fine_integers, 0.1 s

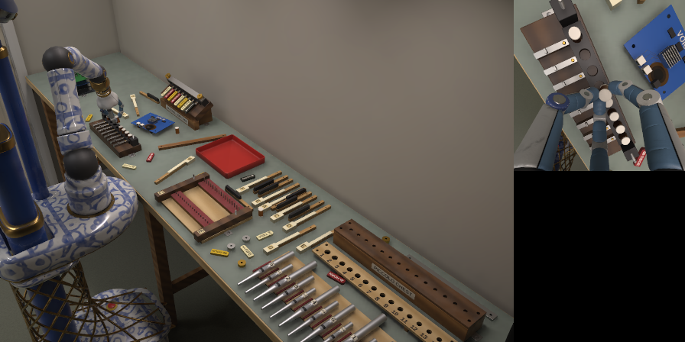R 355 446 94, 22 23 -95, 61 -79 -5, 11, tips 0 -9 146, 20 11 149, -8 5 146. Base. Camera -316 -1487 1153, 49 66 -57, 80 -60 -2
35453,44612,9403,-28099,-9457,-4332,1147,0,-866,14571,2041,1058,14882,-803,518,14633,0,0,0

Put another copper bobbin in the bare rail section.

35394,44885,7953,-27992,-9532,-4375,0,0,-719,14507,1444,805,14677,-432,484,14479,1,12,0
